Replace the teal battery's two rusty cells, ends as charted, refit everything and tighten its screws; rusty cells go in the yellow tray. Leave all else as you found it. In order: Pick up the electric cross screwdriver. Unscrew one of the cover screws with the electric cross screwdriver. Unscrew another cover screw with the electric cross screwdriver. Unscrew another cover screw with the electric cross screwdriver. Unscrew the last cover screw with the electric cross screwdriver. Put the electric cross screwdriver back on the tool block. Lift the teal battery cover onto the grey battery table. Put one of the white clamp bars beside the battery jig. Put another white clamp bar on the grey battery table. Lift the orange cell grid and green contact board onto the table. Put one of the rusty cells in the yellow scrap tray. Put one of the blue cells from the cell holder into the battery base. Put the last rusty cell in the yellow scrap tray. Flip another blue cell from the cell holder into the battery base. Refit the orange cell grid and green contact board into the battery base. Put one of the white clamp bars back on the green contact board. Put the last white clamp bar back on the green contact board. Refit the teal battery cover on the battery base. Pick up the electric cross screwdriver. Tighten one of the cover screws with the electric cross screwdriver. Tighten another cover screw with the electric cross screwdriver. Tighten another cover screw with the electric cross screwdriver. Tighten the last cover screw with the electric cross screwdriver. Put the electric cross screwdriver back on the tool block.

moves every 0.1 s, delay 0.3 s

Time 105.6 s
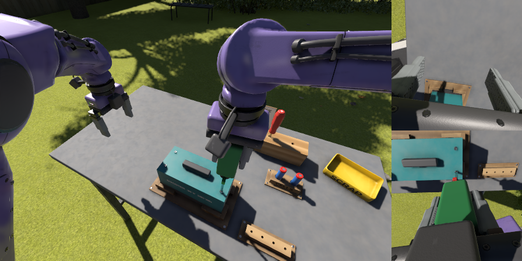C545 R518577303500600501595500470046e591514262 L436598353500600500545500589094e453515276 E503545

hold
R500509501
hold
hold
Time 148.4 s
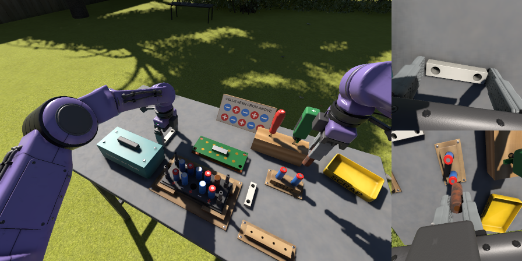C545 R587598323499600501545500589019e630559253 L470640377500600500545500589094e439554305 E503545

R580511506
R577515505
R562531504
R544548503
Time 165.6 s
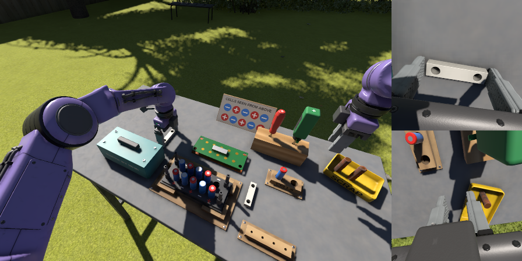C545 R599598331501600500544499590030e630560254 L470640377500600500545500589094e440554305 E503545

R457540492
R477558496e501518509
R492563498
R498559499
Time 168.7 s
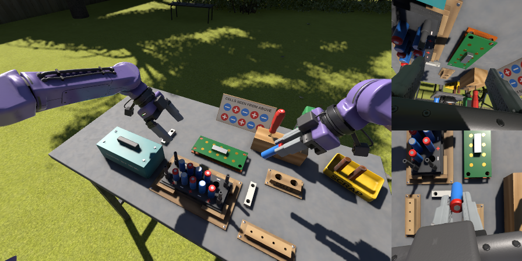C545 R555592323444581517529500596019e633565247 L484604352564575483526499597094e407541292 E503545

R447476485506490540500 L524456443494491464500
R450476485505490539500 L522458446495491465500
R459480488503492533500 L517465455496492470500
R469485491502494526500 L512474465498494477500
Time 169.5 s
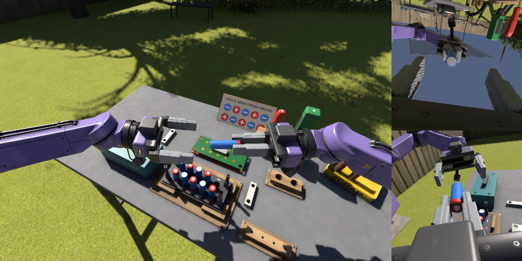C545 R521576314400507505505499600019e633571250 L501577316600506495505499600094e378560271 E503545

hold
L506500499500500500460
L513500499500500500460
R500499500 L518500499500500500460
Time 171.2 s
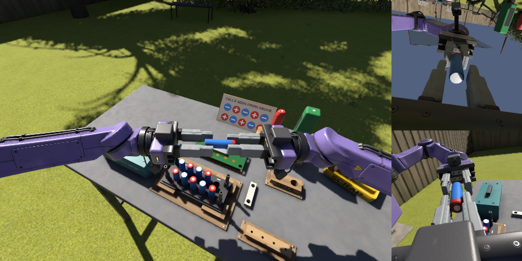C545 R519575313400500504504500600019e633572251 L511576313600500496504500600033e382562278 E503545

hold
hold
hold
hold
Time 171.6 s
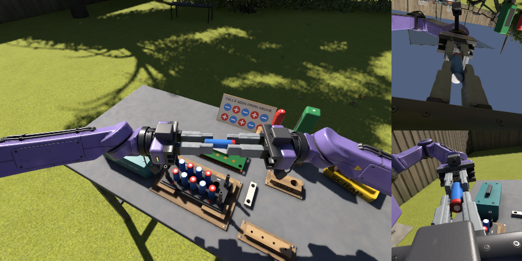C545 R519575313400500504504500600019e633572251 L511576313600500496504500600020e382562278 E503545

hold
R500500500500500500540
R500500500500500500540
R500500500500500500540
R500500500500500500538
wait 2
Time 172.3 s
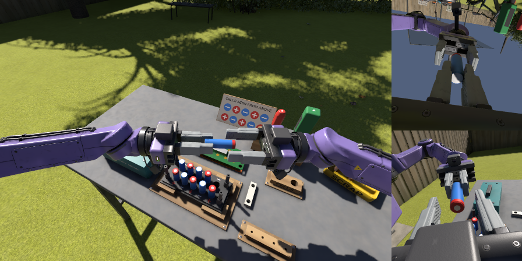C545 R519575313400500504504500600059e633572251 L511576313600500496504500600020e382562278 E503545

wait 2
R515500499
R533500498 L500500500501500501500
R555500497500500498500 L503503500501502507500
R566502497499501494500 L506507499501504514500
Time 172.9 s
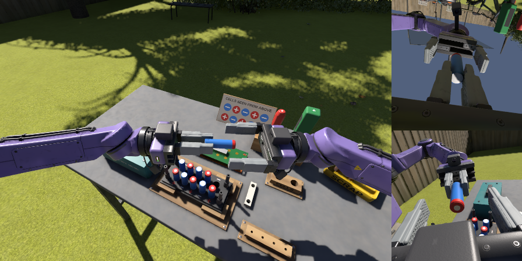C545 R519576313400500504504500600093e633572251 L511576313600500496504500600020e382562278 E503545

R559511503498504483500 L509512500502506523500
R542521513497507472500 L510516501503508529500
R515534526496509463500 L510518502505509534500
R495543537494511460500 L508518503506509536500
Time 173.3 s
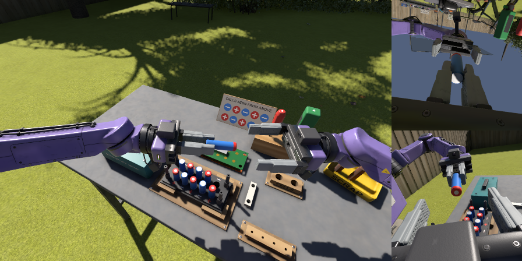C545 R536576312400504505505500600093e635573240 L512577313599509493507500600020e383558278 E503545

R482548543493511460500e489486558 L508518503507508537500
R478549545493512460500 L507518503508508536500
R477549545492512460500 L507517503509509536500
R477548544491512460500 L506516503509509535500
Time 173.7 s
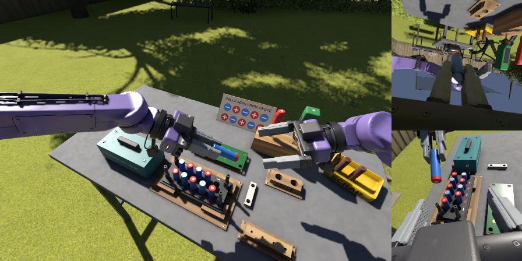C545 R541587321411543513515501599093e635572240 L515583314587546484518500598020e396537280 E503545

R477547544489512460500 L506515504510509535500
R478547543488511460500 L505515504511509534500
R478545542487511461500 L504515504513510534500
R480543539486511463500e410478564 L501515504514510533500
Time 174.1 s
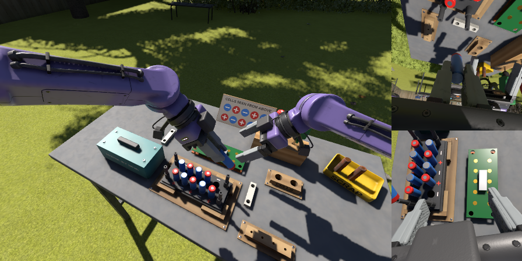C545 R534604336441579516528501596093e627565264 L517589315558579483528500596020e418519278 E503545

R482535532488510469500e416491550 L499517504514509531500
R486527524490507476500 L497520503513508527500
R491516513494504485500 L497526502509505519500e534505498
L499527501
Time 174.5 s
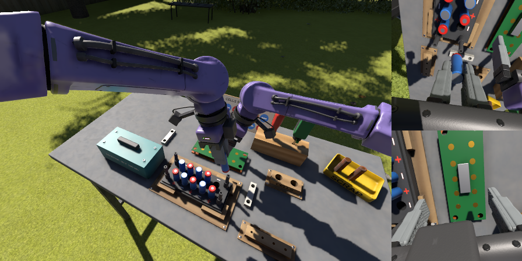C545 R527619350483598506540501592093e602554288 L518594316521597491539500592020e442512273 E503545

R498502501 L500521500
hold
hold
hold
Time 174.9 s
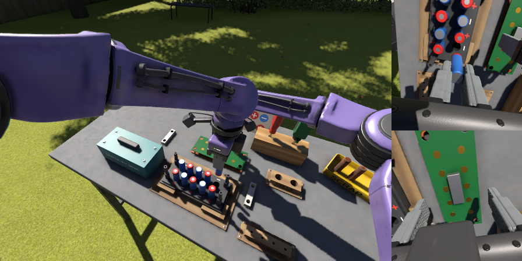C545 R524625355500600500545500589093e583554297 L518603317499600500544500590020e456513271 E503545

hold
R500512500 L499516500
R500523500 L498532500
R500533500 L498544500
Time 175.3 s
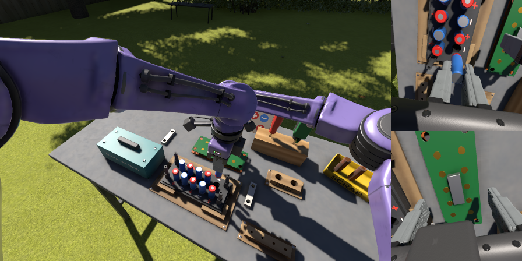C545 R524625355500600500545500589093e583554297 L518604317500600500544500590020e457513272 E503545

R500534501 L499542501
R500532500e499517504 L500529500
R500527499e501517503
R500518499e501513502
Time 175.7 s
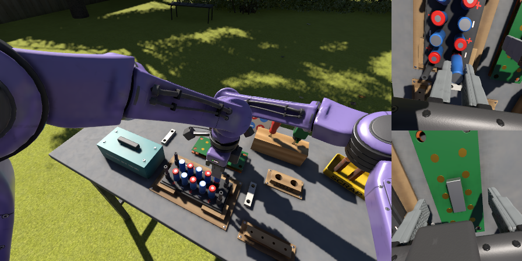C545 R524632355500600500545500589093e583557298 L517615317500600500544500590020e459515274 E503545

Re500505501
hold
hold
hold
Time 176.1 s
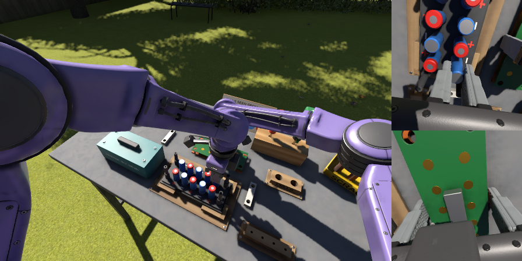C545 R524641355500600500545500589093e583562299 L517620317500600500544500590020e461518276 E503545

R500500500500500500486 L500505500
L500509500
L500513500
L500513500
hold
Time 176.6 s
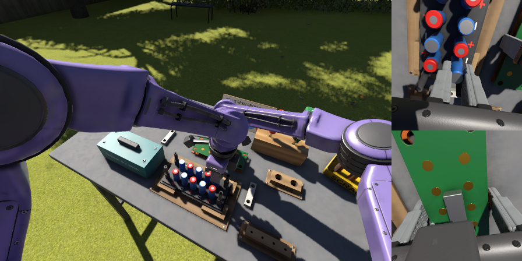C545 R524641355500600500545500589092e582562299 L517620317500600500544500590020e461518277 E503545

R500500500500500500493 L499505499
R500500499500500500504
hold
L500500500
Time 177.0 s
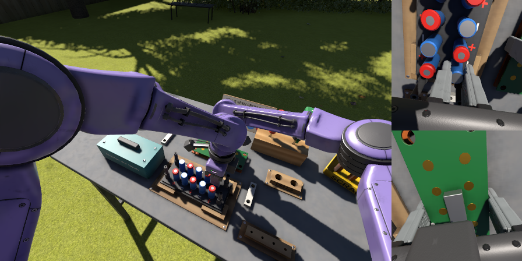C545 R524641355500600500545500589085e582562299 L517625317500600500544500590020e462520278 E503545

R500500500
hold
hold
L500500500500500500511
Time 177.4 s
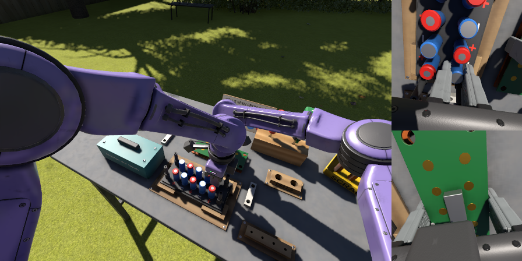C545 R524641354500600500545500589085e583562299 L517625317500600500544500590020e462519278 E503545

hold
hold
hold
hold
hold
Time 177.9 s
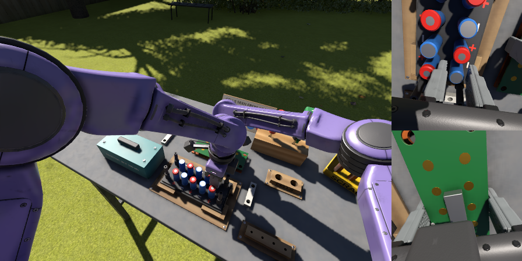C545 R524641354500600500545500589085e583562299 L517625317500600500544500590031e462520278 E503545

L500496500
L500489500
L500484500
L500482500
L500485500
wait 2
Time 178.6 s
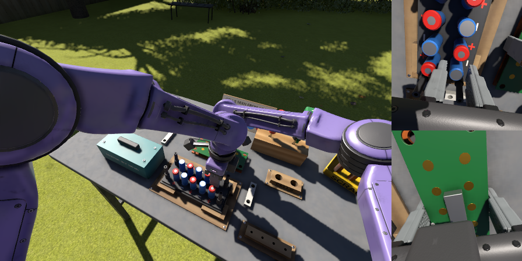C545 R524641354500600500545500589085e583562299 L517622317500600500544500590031e462519277 E503545

hold
hold
L487496504500500500540
L473491509500500500540
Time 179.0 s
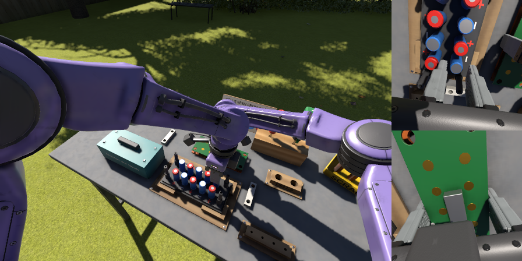C545 R524641354500600500545500589085e583562299 L517618317500600500544500590031e460517276 E503545

L455484518500500500540
R499498500 L444481526500500500523
R499486500 L440483536
R498471499 L442487545
R495451493 L450493554
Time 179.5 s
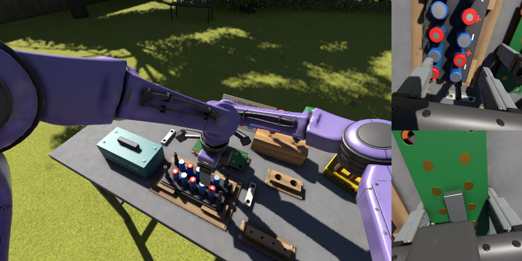C545 R524641355500600500545500589085e582562299 L510616320500600500544500590082e454515276 E503545

R490440484e504468490 L457497561
R482436473e503465488 L463502566
R475439463e500465487 L467505570
R470443456e496463486 L470507571
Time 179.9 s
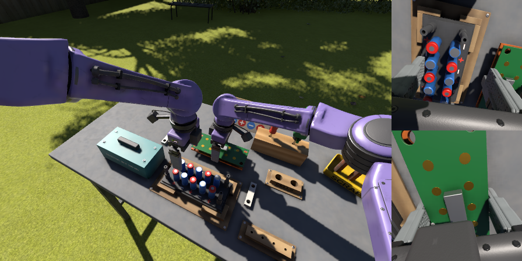C545 R524633354500600500545500589085e583558298 L491611334500600500544500590094e441516279 E503545

R468446453e493463485 L472511570
R468447452e490464484 L476522563
R468450452e487466484 L480535552
R469466453e487473486 L487541535
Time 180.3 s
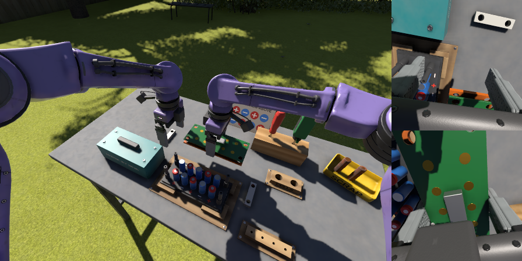C545 R516612343500600501545500589085e584546294 L479612356500600499544501590094e438526290 E503545

R471488456e487483492 L494538519
R480521469e491500502 L499525508
R489546483e495514511 L502512502
R497554495e499521514
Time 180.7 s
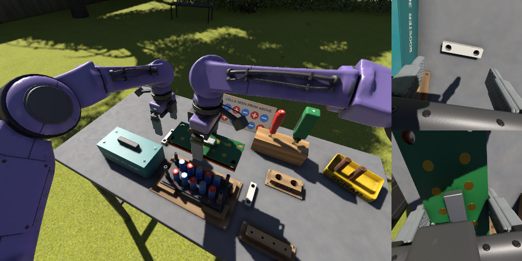C545 R506596328500600500545499589085e580534289 L471621375500600499544501590094e440542301 E503545

R500548499e500519512
R501532500e500514508
R500520499
R500509499
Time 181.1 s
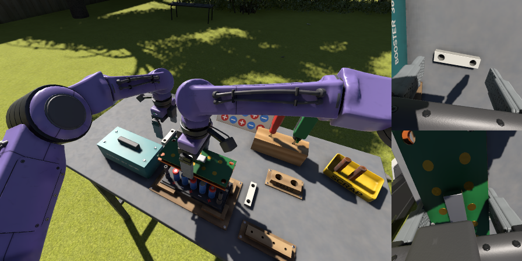C545 R501607320501600500545500589085e578536291 L470627377500600500544500590094e441546303 E503545

hold
hold
hold
R500499500
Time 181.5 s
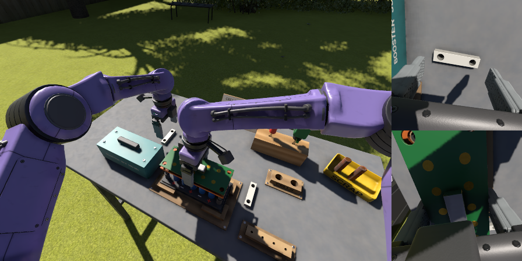C545 R501616320500600500545500589085e578540293 L470627377500600500544500590094e441546303 E503545

hold
R500502500
R500504500
R500506500
R500506500
R500507500
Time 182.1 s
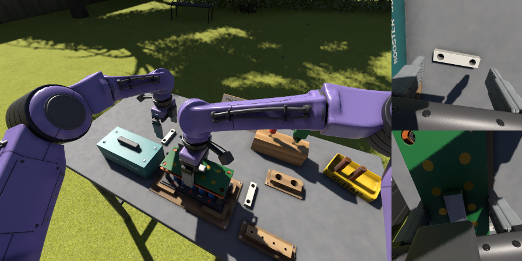C545 R501616320500600500545500589085e578540293 L470627377500600500544500590094e441546302 E503545

R500507500
R500507500
R500506499
R500506499
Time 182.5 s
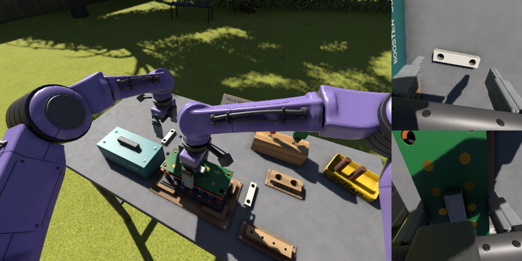C545 R501618320500600500545500589085e577541293 L470627377500600500544500590094e441546302 E503545

R500506499
R500507500
R500507500
R500507500
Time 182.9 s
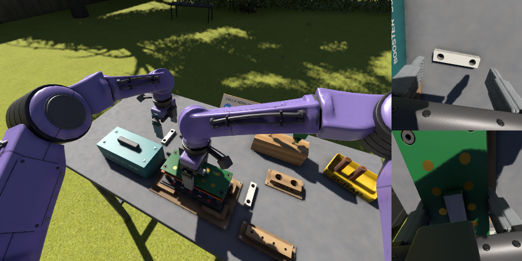C545 R501621320500600500545500589085e577542294 L470627377500600500544500590094e441546302 E503545

R500506500
hold
hold
hold
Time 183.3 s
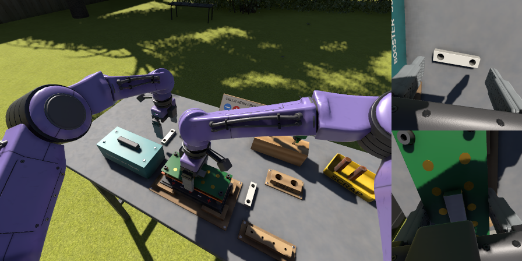C545 R501623320500600500545500589085e577543294 L470627377500600500544500590094e441546302 E503545

R500501500500500500510 L500514500
L500527500
L500536500
R500500500 L500533501
